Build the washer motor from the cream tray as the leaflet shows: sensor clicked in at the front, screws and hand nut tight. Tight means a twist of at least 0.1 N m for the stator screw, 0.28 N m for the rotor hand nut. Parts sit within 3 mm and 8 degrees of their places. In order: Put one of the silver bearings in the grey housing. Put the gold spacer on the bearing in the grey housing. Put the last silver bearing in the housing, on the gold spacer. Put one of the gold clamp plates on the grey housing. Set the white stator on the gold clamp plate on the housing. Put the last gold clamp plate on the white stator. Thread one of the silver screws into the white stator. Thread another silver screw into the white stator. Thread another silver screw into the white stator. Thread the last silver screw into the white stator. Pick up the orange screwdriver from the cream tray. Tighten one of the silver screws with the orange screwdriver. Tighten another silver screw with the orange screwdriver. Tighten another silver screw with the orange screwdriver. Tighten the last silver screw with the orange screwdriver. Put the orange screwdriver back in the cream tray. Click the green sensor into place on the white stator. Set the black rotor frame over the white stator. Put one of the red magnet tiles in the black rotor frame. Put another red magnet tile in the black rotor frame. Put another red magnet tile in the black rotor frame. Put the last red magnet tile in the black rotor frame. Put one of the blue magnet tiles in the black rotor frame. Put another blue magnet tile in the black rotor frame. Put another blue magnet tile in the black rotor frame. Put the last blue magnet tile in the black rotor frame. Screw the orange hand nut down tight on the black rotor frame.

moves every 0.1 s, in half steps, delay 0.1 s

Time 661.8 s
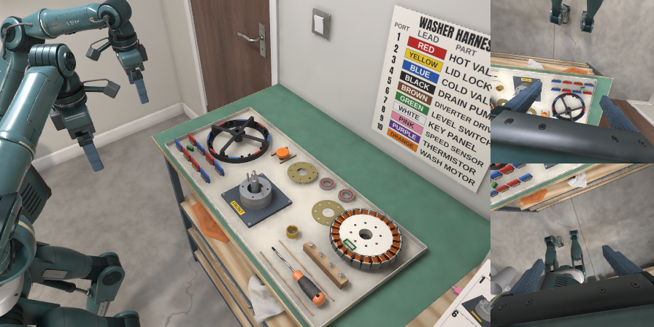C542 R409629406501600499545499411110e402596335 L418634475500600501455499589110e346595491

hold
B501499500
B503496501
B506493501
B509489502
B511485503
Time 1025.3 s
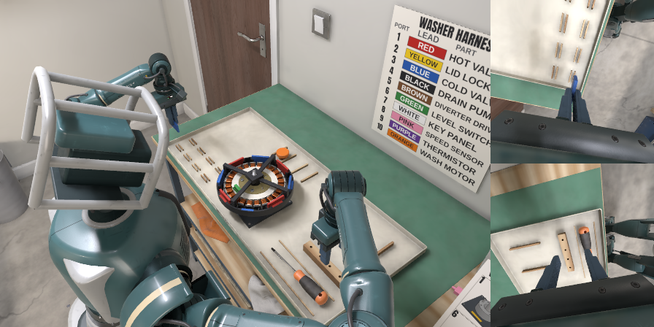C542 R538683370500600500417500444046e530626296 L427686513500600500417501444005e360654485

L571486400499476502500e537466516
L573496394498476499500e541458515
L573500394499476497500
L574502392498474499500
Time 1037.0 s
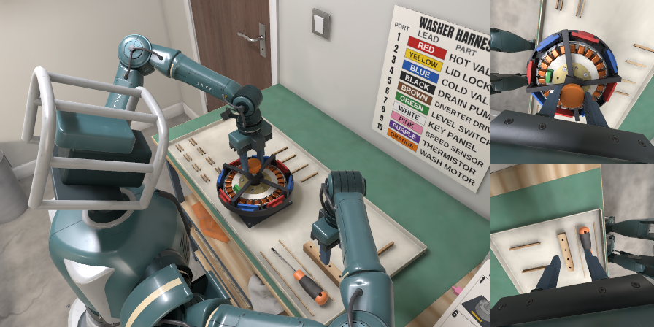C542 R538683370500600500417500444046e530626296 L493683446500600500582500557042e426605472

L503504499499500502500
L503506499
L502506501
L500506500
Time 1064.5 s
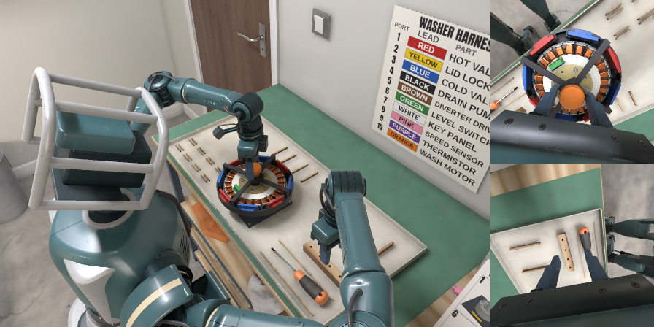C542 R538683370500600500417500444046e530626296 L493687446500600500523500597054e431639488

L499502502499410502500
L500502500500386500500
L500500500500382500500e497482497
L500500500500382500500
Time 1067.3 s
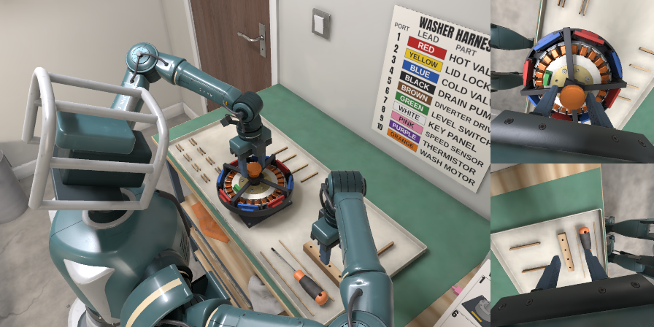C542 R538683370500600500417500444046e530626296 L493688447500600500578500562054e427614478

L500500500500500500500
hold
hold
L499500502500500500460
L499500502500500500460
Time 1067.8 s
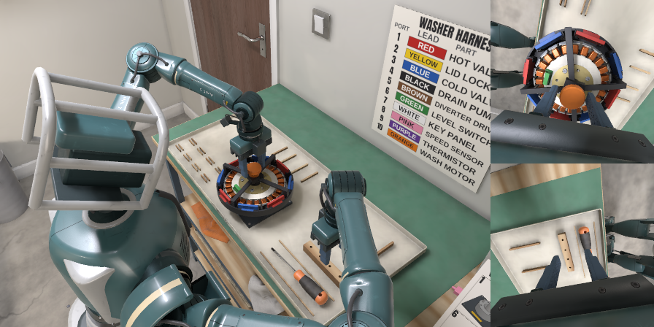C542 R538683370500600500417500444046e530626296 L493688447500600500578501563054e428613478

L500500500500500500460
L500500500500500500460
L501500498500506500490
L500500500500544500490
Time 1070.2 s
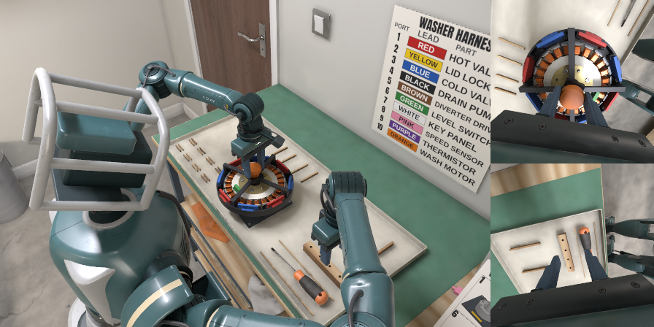C542 R538683370500600500417500444046e530626296 L494688446501600500424501435042e430631486

hold
hold
L499500502500500500500
hold
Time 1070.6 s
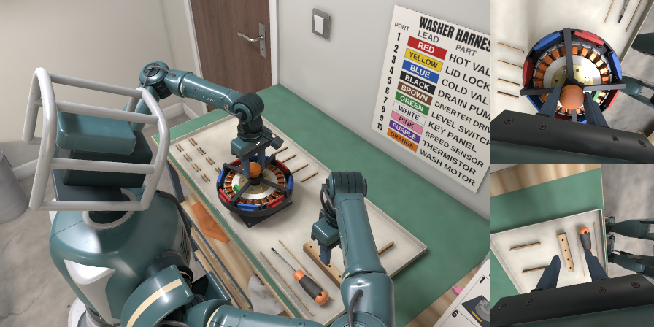C542 R538683370500600500417500444046e530626296 L494688446501600500421501438042e430631486

hold
hold
L500500500
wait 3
L500500500500500500511
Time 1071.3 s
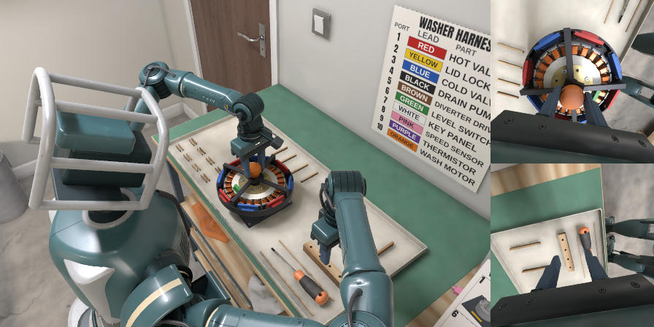C542 R538683370500600500417500444046e530626296 L494688446501600500421501438042e430631486

hold
hold
hold
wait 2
L496482505502502501500
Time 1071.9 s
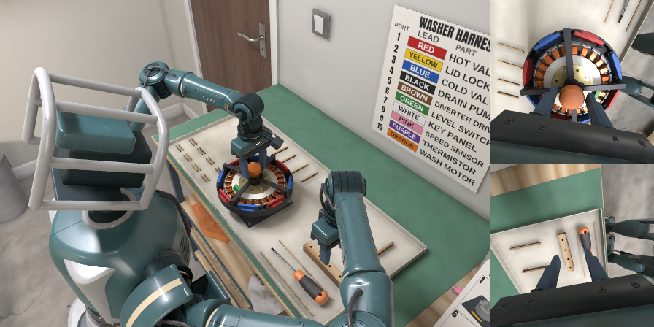C542 R538683370500600500417500444046e530626296 L494688446501600500421501438053e430631486

L487466514
L468462541
L450470568
L436482590499500502500
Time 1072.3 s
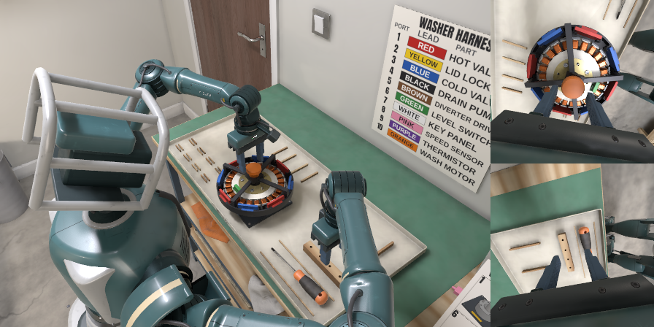C542 R538683370500600500417500444046e530626296 L491682449501600501421501439053e426630487

L427494600
L424500602e397524522
L422500606e399524514
L423500604e408528507
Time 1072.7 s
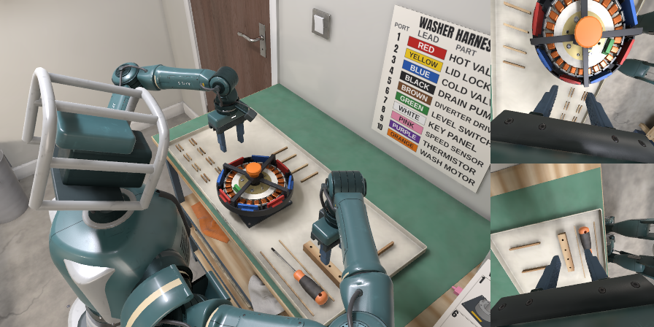C542 R538683370500600500417500444046e530626296 L477680470501600500421501439053e405634493

L423500604e415530501
L426500599499500502500
L430500594
L442504580
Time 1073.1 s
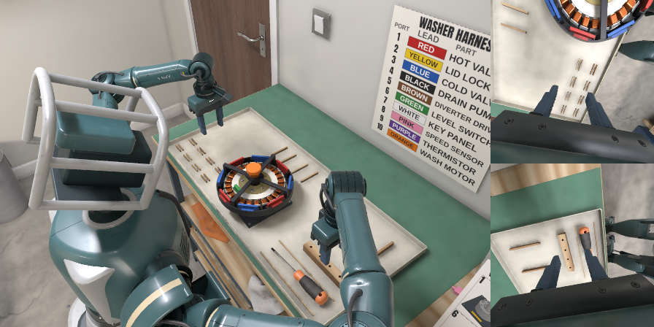C542 R538683370500600500417500444046e530626296 L460680492500600500421500439053e387641493

L455510561
L474516537
L489522515
L498516504
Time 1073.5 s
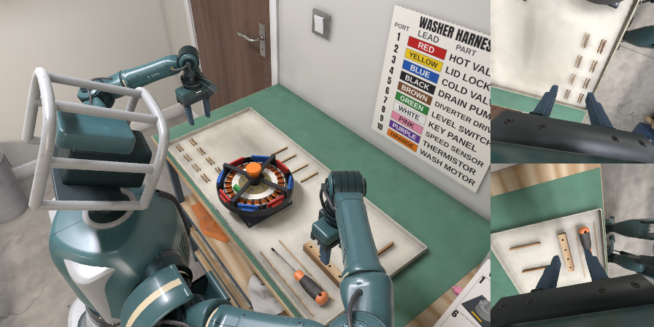C542 R538683370500600500417500444046e530626296 L451681505500600500421500439053e379645492

hold
L500500500
hold
hold
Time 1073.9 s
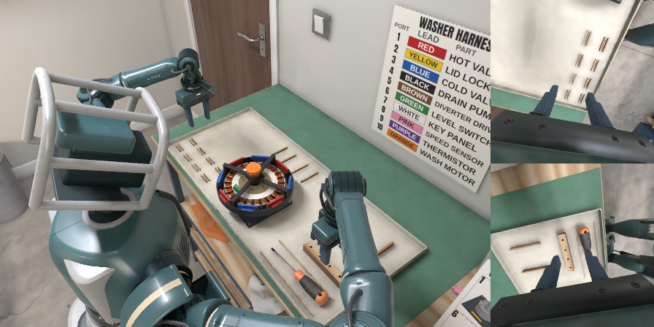C542 R538683370500600500417500444046e530626296 L450683506500600500421500439053e378646492

hold
hold
hold
hold
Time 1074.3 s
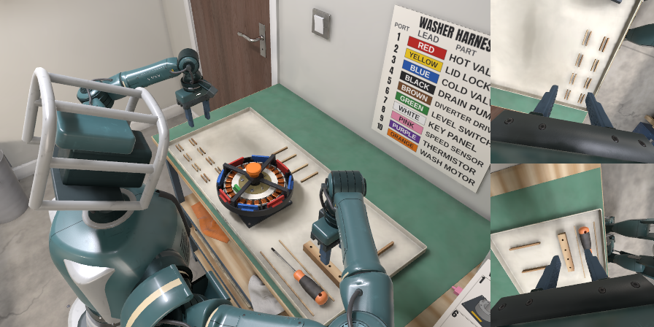C542 R538683370500600500417500444046e530626296 L450683506500600500421500439053e378646492

hold
hold
hold
hold
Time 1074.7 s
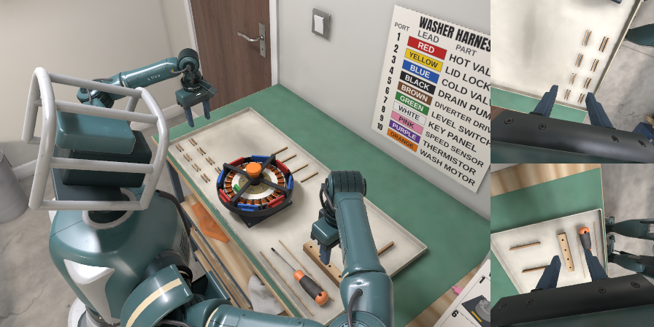C542 R538683370500600500417500444046e530626296 L450683506500600500421500439053e378646492

done
